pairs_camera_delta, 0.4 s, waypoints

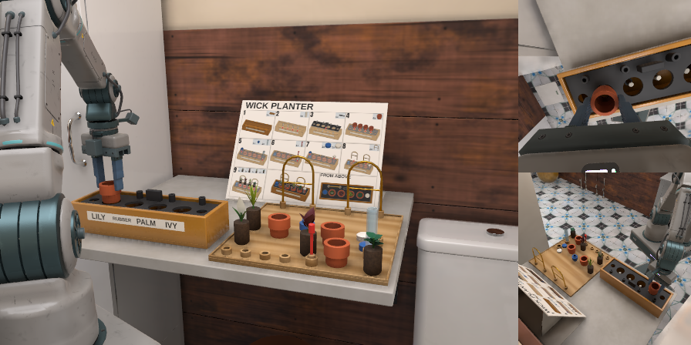R -355 27 1167, 3 97 26, 87 10 -49, 48. Camera 427, -2 -97 -25

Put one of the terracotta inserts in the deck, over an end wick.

position x=+0 y=+18 z=+4 grip=-10
